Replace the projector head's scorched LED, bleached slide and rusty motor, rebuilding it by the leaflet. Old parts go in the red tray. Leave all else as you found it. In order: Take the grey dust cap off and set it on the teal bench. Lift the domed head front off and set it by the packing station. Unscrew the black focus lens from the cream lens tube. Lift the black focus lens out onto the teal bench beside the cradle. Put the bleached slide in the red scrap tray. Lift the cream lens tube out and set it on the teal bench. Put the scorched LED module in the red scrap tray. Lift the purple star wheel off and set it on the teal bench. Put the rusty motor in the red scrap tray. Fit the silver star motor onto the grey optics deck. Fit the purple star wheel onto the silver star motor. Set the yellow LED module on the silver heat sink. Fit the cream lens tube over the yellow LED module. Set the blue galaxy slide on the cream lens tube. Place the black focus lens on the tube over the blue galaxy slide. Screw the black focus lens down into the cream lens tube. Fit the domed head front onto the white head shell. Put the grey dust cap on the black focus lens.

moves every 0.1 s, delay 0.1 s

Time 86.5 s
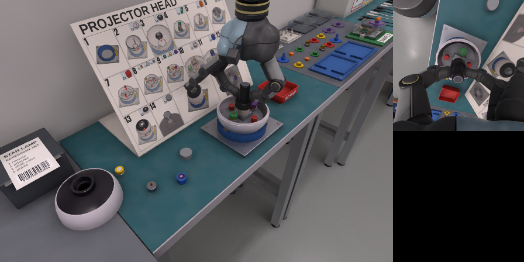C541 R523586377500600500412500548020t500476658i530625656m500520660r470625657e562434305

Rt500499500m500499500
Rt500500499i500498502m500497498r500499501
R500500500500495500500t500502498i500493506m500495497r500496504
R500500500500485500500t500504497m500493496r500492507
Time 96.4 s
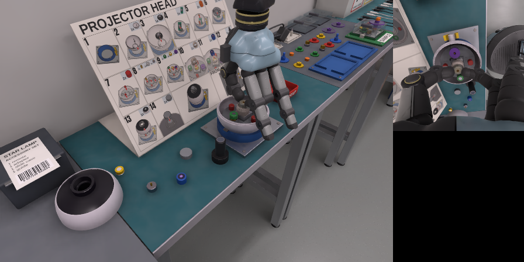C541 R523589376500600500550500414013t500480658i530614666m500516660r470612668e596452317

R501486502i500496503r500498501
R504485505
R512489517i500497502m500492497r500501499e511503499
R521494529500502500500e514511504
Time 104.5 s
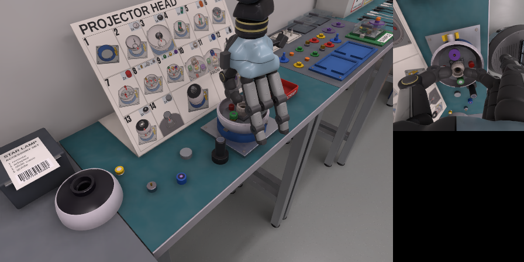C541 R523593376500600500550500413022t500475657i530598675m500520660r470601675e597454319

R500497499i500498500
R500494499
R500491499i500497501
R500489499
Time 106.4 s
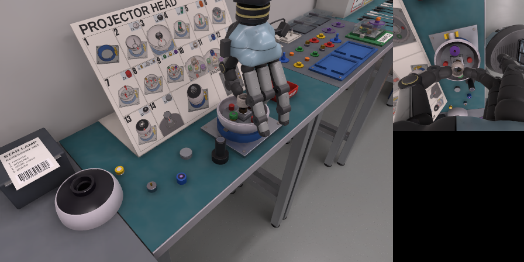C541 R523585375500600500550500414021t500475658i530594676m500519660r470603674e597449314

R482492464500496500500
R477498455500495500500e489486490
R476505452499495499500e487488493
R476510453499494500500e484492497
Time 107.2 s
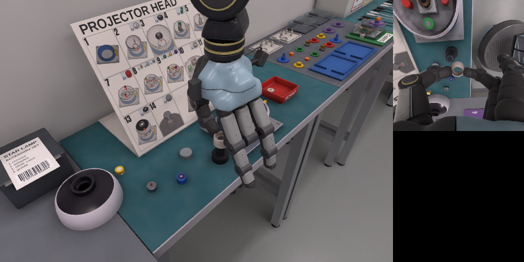C541 R507591342500600501562500421021t500475658i530594676m500519660r470603674e583443312

R495530489499497501500
R498519496500498501500
R500508499
hold
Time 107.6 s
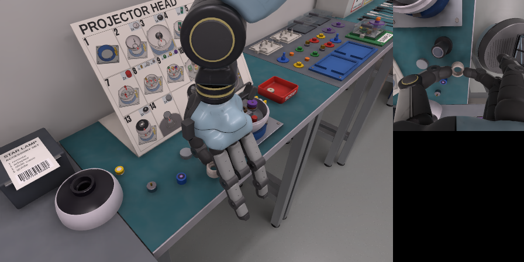C541 R504602338500600500565500424021t500475658i530594676m500519660r470603674e580447317

hold
hold
hold
R500505499
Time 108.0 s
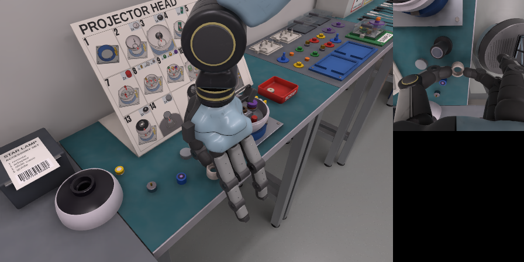C541 R504603338500600500565500424021t500475658i530594676m500519660r470603674e580447317

R499509499
R499511499
R499508500t500516492m500475485r500504497
Rt500506498m500490496r500502499
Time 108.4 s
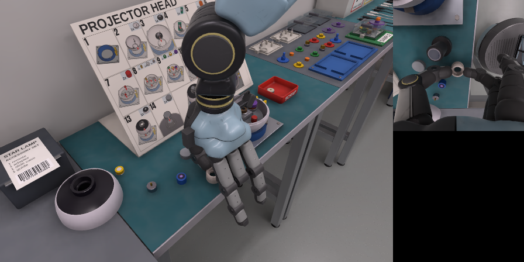C541 R504606338500600500565500424021t500475658i530594676m500519660r470603674e578449319

R500501500t500499500m500499500r500501500
Rm500501500
Rt500499500
Rt500499500m500500499r500499500
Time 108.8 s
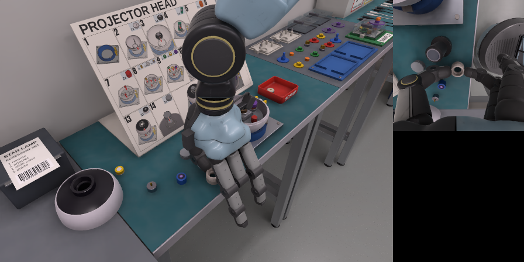C541 R504606338500600500565500424025t500473658i530594676m500522661r470603673e578449319

Rt500497500i500506497m500503500r500504498
Rt500494500i500514493m500508500r500510493
Rt500494500i500517491m500508499r500515490
Rt500497500i500516490m500505499r500516488
Rt500501500i500516489m500501499r500512491
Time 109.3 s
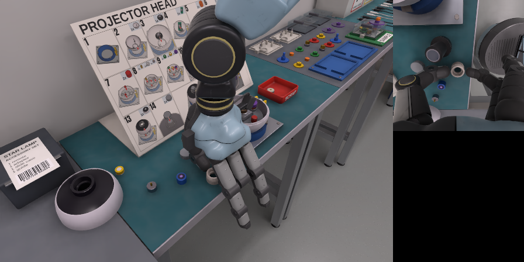C541 R504607338500600500565500424037t500468658i530608669m500528660r470613666e578449320

Ri500513490m500499500r500507494
Ri500510492r500505496
Rr500504497
Rt500501500
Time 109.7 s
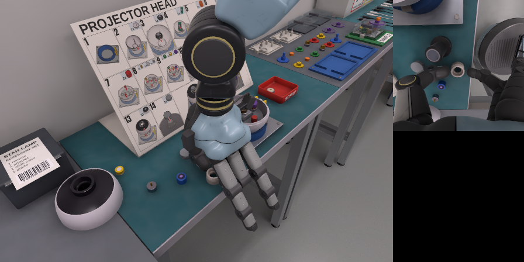C541 R504607338500600500565500424035t500469658i530623659m500528660r470623658e578449320

hold
Ri500501499
R500499500
R500494500
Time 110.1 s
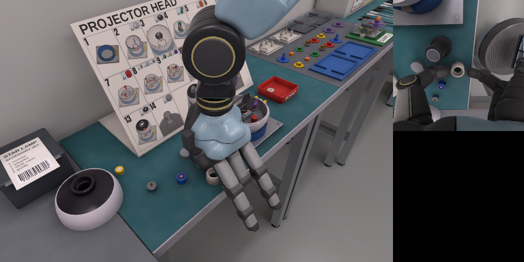C541 R504606338500600500565500424035t500470658i530624657m500528660r470624657e578449319

R500488500t500501500m500498500
R502476504t500505500m500495500
R504467510500502499500
R511464522499504499500m500495500e522489484
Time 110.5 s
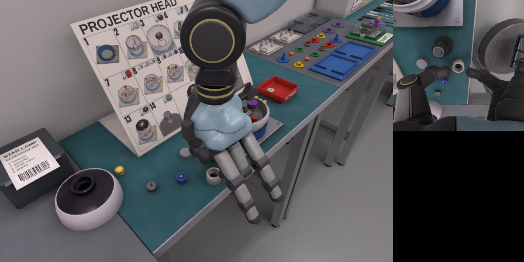C541 R505598339500600501564500423028t500473658i530625657m500524660r470624657e581444314

R515468532499505500500t500503500m500496500e526496489
R520476541499505501500t500503500e525502494
R522482544500505500500t500499500m500500501e521505499
R522489546500505500500t500504498i500497502m500492497r500498502
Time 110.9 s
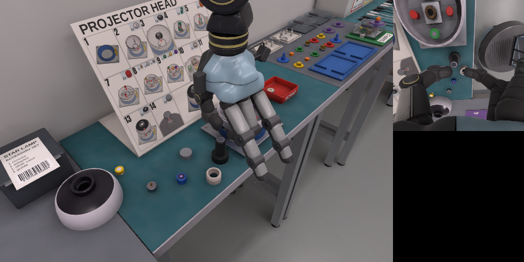C541 R512587354500600499558499419022t500476658i530625657m500521660r470624657e591444311

R523493547500506500500t500501500i500501500m500499500r500501500
R522498544501506500500t500503499i500500501m500495498r500499500
R518501538501504499500t500501500i500502499m500503501r500501499
R513505526501503499500m500503501
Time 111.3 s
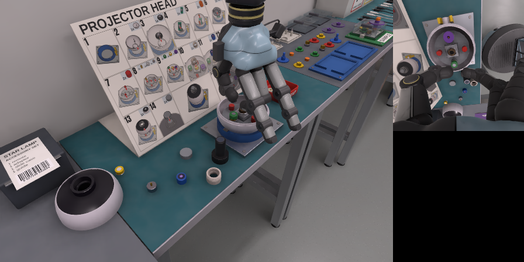C541 R521585372500600499552499415017t500477657i530625657m500517659r470622660e596449315

R507506515r500505496
R503504506501501500500r500504496
Rr500502498
hold
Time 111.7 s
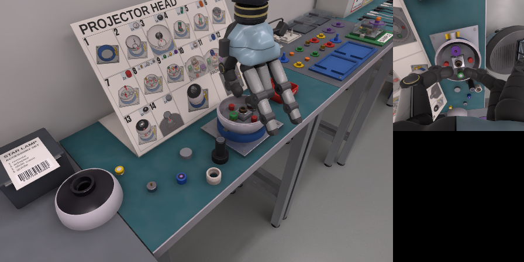C541 R523587377500600500551500414019t500478657i530625657m500520660r470625657e596451316

R500500499
hold
R500504499
R500508499
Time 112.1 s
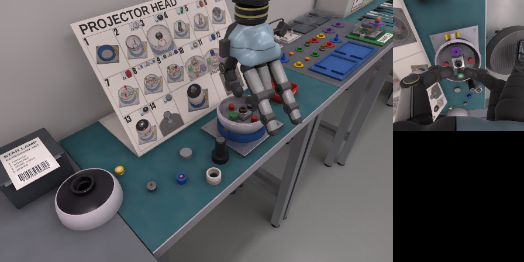C541 R523587376500600500551500414019t500478657i530625657m500520660r470625657e596451316

R501513499
R501514499
R501512499500501500500
R500509500t500501500m500499500e502506504
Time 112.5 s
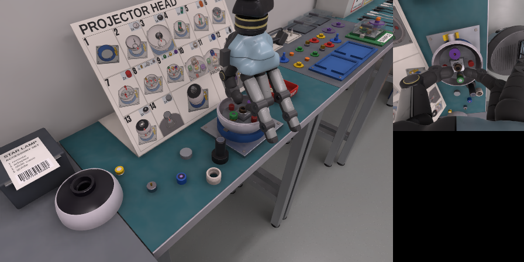C541 R523593376500600500550500414019t500478657i530625657m500520660r470625657e595453319

R500505500t500505500m500495500
R500502500500499500500
Rm500495500
Rt500499500m500495500
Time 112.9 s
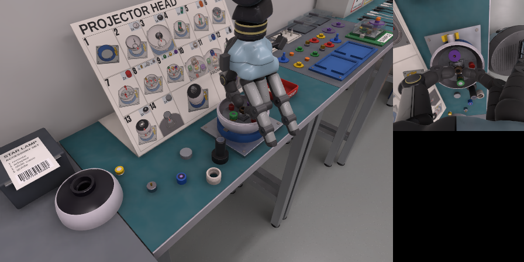C541 R523594376500600500551500414012t500481658i530625657m500516660r470625657e596455319

Rt500499500m500499500
Rt500501499i500498501m500497498r500497502
Ri500495504m500497498r500493506
Rt500504499i500494505m500496498r500493506
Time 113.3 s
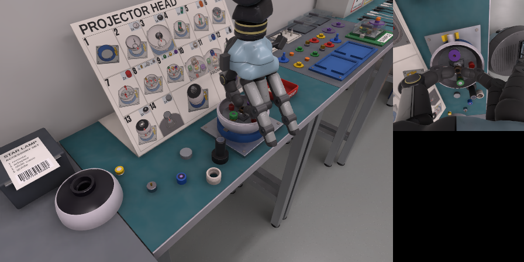C541 R523594376500600500551500414011t500480657i530622659m500515659r470622659e596455319

R500499500i500492506r500493506
R500496500i500492506r500492506
R500492500t500504498i500492506m500495498r500493505
R500488500t500504498i500492505m500493497r500493505
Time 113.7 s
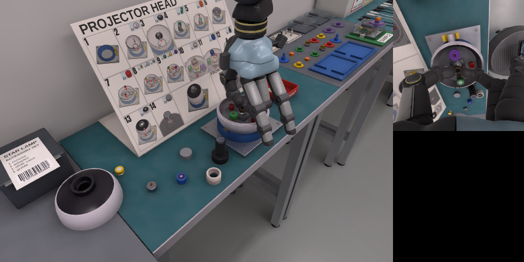C541 R523592376500600500551500414011t500481658i530614666m500515660r470613666e596454319

R502485502t500505498i500492505r500492505
R509484511500502500500t500505497i500492505m500492496r500492505
R517485521500504500500i500492505r500493504
R526490532500506500500i500492505r500493504
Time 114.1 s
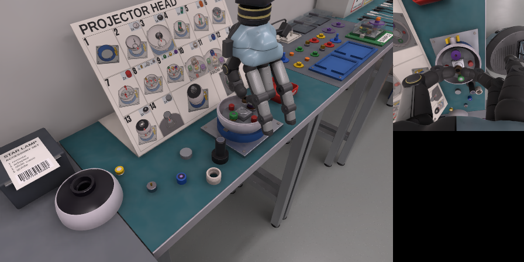C541 R526586380500600500549500413010t500481658i530605671m500515660r470605672e598452316

R531495539500508500500i500492504r500494503
R534500543500509500500e514518508
R534503543500510500500i500496502r500496502e513521511
R535506543500510500500i500497501r500496502
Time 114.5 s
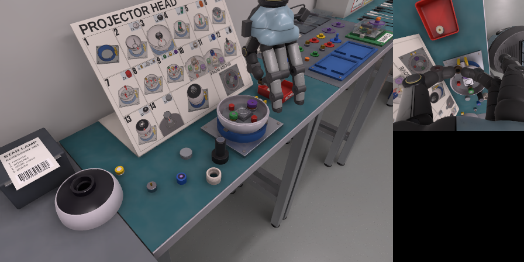C541 R539585397500600499537499407010t500481658i530597675m500515660r470599675e603459320

R534509542501509500500
R530516537501508500500
R525520530501508499500
R515520519501506499500
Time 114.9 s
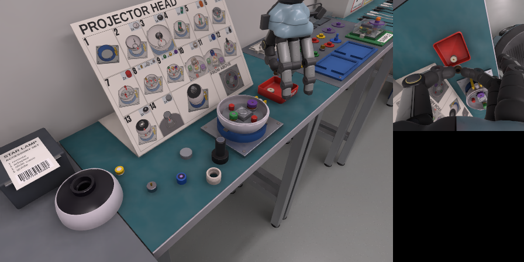C541 R552591413500600499526499403010t500481658i530594676m500515660r470596676e605468325

R506516509501504500500
R501508502
R500503500
hold
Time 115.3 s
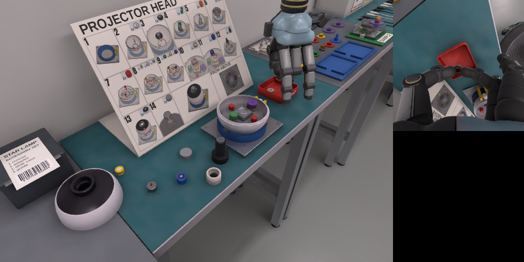C541 R554596415500600499522499402010t500481658i530594676m500515660r470596676e605471327

hold
R500504499
R500509499
R500515499
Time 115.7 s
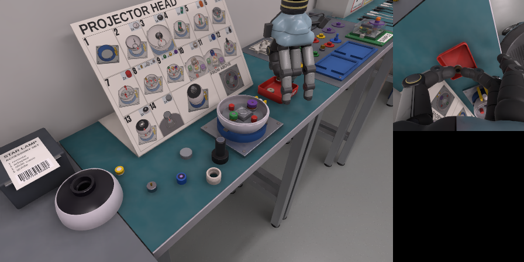C541 R554597415500600500522500402010t500481658i530594676m500515660r470596676e605472327

R500517500501500499500e501510505
R500515500e501509504
R500510500t500504498m500494498r500499500e501506503
Rt500501499m500498499e500502501
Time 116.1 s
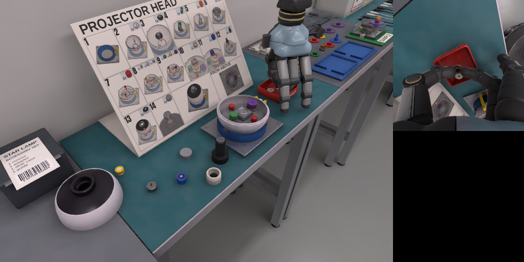C541 R554603415500600500522500402010t500481658i530594676m500515660r470595676e606475329

Rt500499500m500501500r500501500
Rr500501500
Rt500498500m500502500
Rt500497500i500510495m500504500r500509495
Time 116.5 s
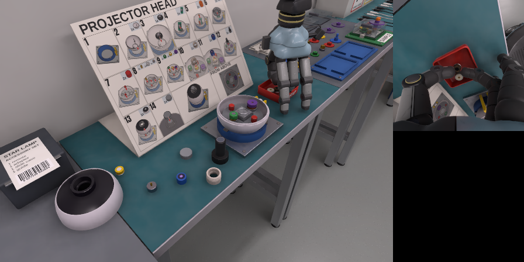C541 R554603415500600500522500402012t500480658i530594676m500516660r470596676e606476329

Rt500498500i500517491r500516491
Ri500517491r500517490
Ri500516490r500516489
Ri500514489r500513490
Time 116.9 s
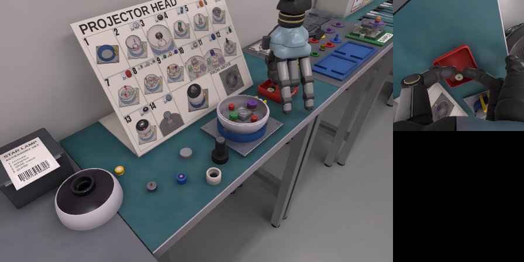C541 R554603415500600500522500402017t500479658i530610668m500519660r470611668e606475329

Ri500512491r500511491
hold
hold
R500493499t500498500i500501499m500502500r500502498
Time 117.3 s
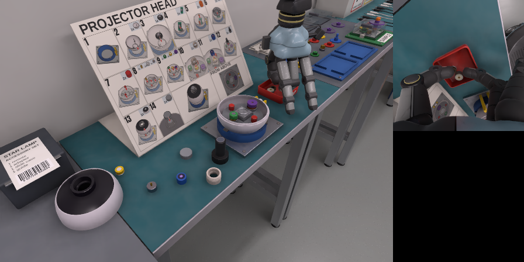C541 R554603415500600500522500402017t500478658i530624657m500519660r470623658e606475329

R498485497500499500500
R492474490500497500500
R485469481500494500500
R477469470500491500500
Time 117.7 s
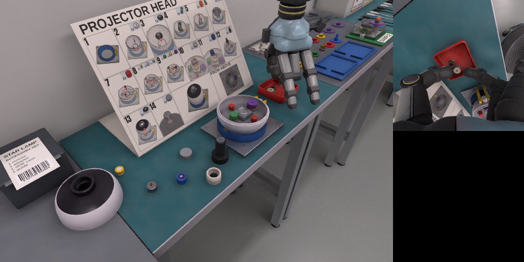C541 R551595411500600501526501404021t500477658i530624657m500521660r470624657e605468325

R470474462499489500500
R467482458499489500500e495475485
R465487457499489500500e495479487
R468492458499490501500
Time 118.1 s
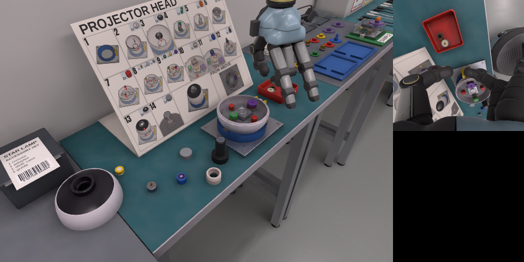C541 R538586395501600501541501409021t500477658i530624657m500521660r470624657e603457319

R470496462499491501500
R479502473499493500500
R487506484499495500500
R495505493
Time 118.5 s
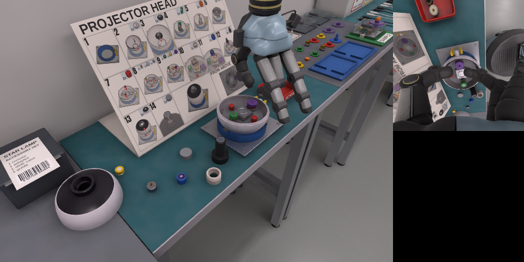C541 R529586383501600501550500413021t500477658i530624657m500521660r470624657e600453316

hold
hold
hold
R500504501
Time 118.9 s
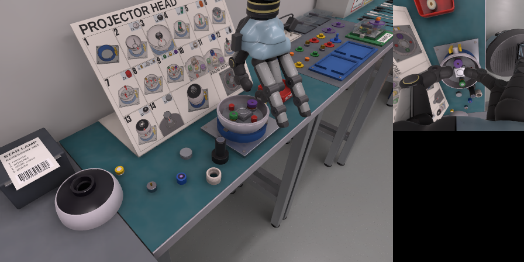C541 R529587382500600500551500414021t500477658i530624657m500521660r470624657e600453316

R501508500
R501513500
R501514500
R500512500500501500500
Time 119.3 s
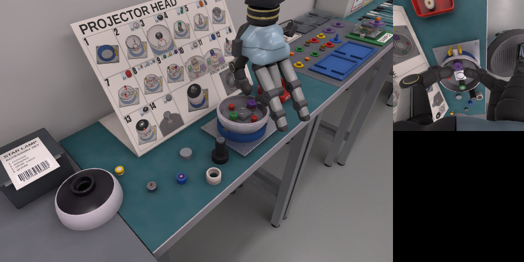C541 R529591382500600500551500414021t500477658i530624657m500521660r470624657e600455318

R500509500t500503500m500498500
Rt500506500m500495500
R500501500500499500500
Rm500495500
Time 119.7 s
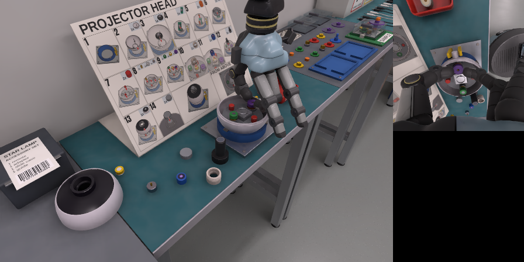C541 R529594382500600500550500414016t500480658i530624657m500518660r470624657e599456319

Rt500500499m500498499r500500501
Rt500502498i500496503m500495497r500496504
Rt500504496i500493506m500492495r500493506
Ri500492506m500493496r500493506
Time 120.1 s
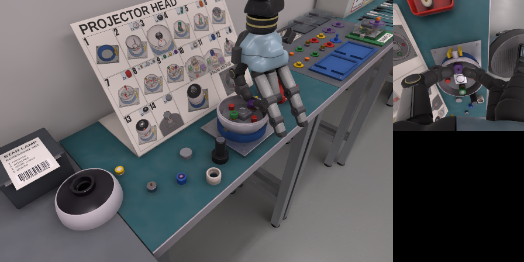C541 R529594382500600500551500414015t500479658i530621660m500518660r470622660e599457319

Rt500506497i500492506m500492496r500492506
Ri500492506r500492506
R500496500i500492505r500492506
R500491500i500492505r500492505
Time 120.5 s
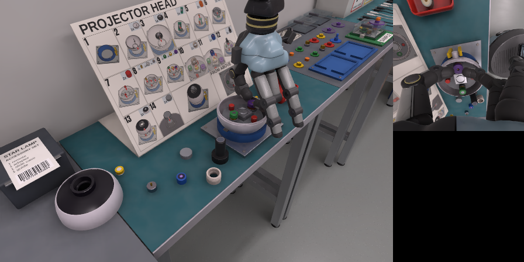C541 R529593382500600500551500414015t500479658i530612667m500518660r470613667e599456319

R503485500i500492505r500492505
R507482501i500492505r500492505
R522482503i500492505r500492505e516494487
R536486506i500491504r500493504
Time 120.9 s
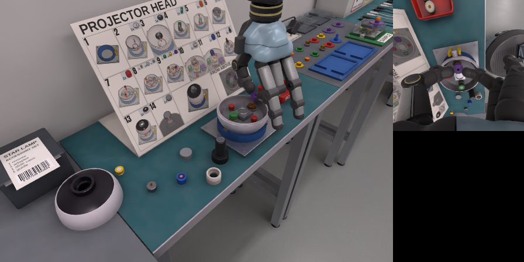C541 R533587383500600500551500414015t500479658i530602673m500518660r470603672e602453315

R545500508
R542516507i500495502
R530534505
R518543503r500498501
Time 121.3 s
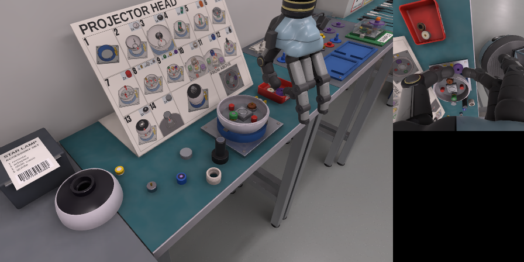C541 R549592386500600500551500414015t500479658i530595675m500518660r470599675e611457314

R507538501
R502526500
R501512499
hold
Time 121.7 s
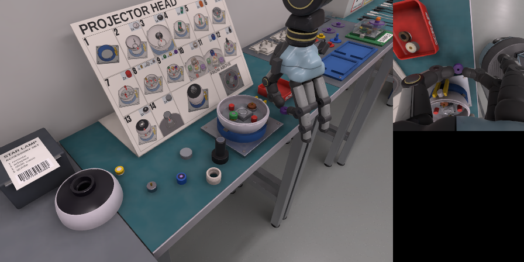C541 R551604387500600500551500414015t500479658i530595676m500518660r470598676e612462318

R500500500
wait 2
R499504499e503504502
R498509499
R498511499
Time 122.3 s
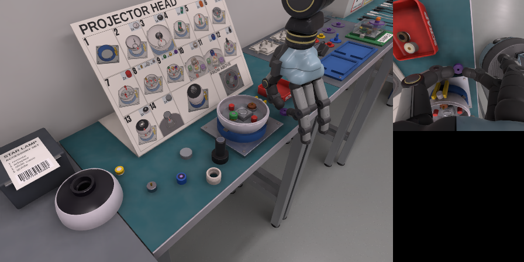C541 R551604386500600500551500414015t500479658i530595676m500518660r470598676e612463318

R499509500t500505497m500494497r500499500
Rt500502499m500498499
Rt500499500m500501500r500501500
Rr500501500
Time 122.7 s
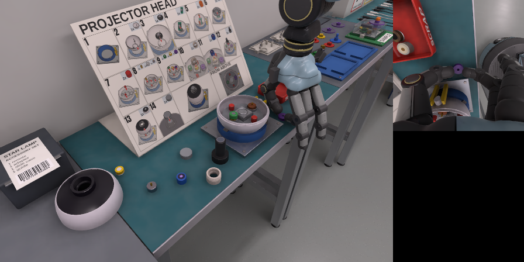C541 R551608386500600500551500414016t500479658i530595676m500518660r470598675e612465320

Rt500498500m500501500
Rt500498500i500502499m500502500r500501499
Rt500498500i500514493m500503500r500514492
Ri500520489r500520487
Rr500520486
Ri500516489r500514489
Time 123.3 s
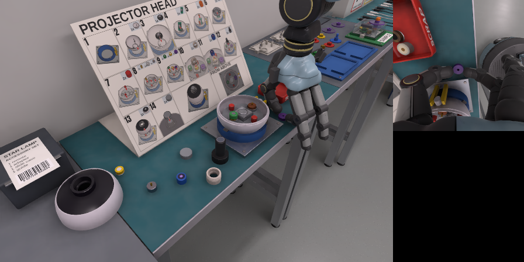C541 R551608386500600500551500414021t500477658i530609669m500521660r470612667e612465320

Ri500512491r500509492
Rr500506495
Ri500504496
Rt500502500i500502498m500498500
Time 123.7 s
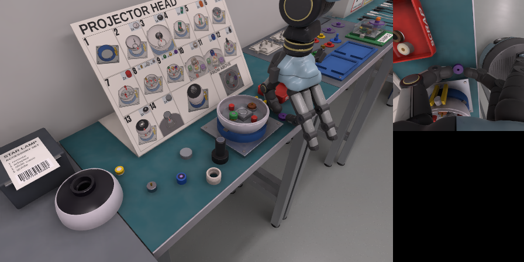C541 R551608386500600500551500414021t500477658i530623659m500521660r470623658e612465320

R500494500t500505500m500495500
R500487499
R500474499t500500499m500499500
R501462498t500501499i500502498m500497498r500498502
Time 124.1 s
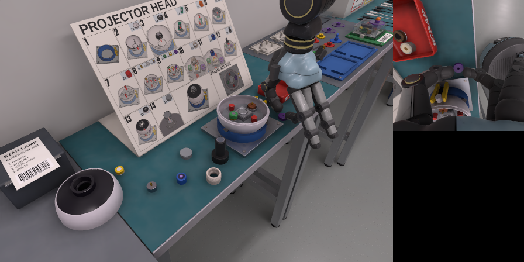C541 R551605386500600500551500414015t500480658i530621660m500518660r470624657e612463319

R501451496t500499500i500503497m500499500r500501500
R502447493t500499500m500499500e505473473
R503446491t500501499i500503497m500497499r500499501
R504446489t500501500i500504496m500499500r500499500
